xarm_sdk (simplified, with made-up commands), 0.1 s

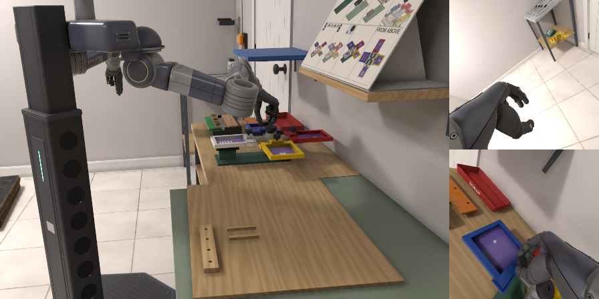R 547 -311 111, 0 1 -100, 92 -40 -1, 18, tips 15 29 124, 24 62 126, 7 63 125, -10 42 56, -22 41 51. L 467 493 154, -1 0 -100, -58 -82 1, 34, tips 15 -22 124, 24 -71 125, 6 -71 125, -10 -41 66, -21 -39 60. Base. Camera -731 -1259 517, 71 64 -31, 67 -75 -2
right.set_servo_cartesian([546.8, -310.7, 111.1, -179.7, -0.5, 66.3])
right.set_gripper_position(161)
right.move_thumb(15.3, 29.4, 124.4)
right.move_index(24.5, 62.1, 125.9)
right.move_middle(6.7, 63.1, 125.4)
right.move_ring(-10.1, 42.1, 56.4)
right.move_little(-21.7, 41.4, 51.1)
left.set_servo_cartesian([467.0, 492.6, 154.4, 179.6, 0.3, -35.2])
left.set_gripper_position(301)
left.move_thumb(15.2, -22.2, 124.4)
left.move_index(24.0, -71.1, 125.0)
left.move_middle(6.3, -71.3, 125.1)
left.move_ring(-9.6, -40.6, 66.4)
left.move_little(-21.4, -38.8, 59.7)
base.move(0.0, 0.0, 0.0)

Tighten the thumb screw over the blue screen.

right.set_servo_cartesian([547.3, -311.1, 111.0, -179.9, -0.3, 43.5])
right.set_gripper_position(29)
right.move_thumb(16.9, 38.6, 121.8)
right.move_index(23.0, 56.1, 123.9)
right.move_middle(6.5, 58.2, 123.5)
right.move_ring(-10.4, 41.9, 56.6)
right.move_little(-21.2, 41.3, 51.0)
left.set_servo_cartesian([466.9, 492.5, 154.4, 179.6, 0.2, -35.2])
left.set_gripper_position(303)
left.move_thumb(14.6, -21.6, 124.4)
left.move_middle(5.8, -71.0, 125.0)
left.move_ring(-9.6, -40.6, 65.8)
left.move_little(-21.2, -38.7, 59.7)
